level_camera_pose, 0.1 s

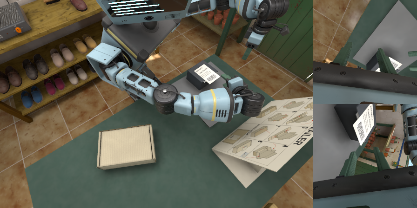R 285 605 458, -11 47 88, -33 -85 41, 41. L 402 558 584, 0 100 0, -56 0 -83, 60. Base. Camera 734, -6 87 49, 100 7 0
R571651364489547588467415541041 L600639396500600500444500417060 B500500500

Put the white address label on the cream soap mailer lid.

R570656366485534593476408531032
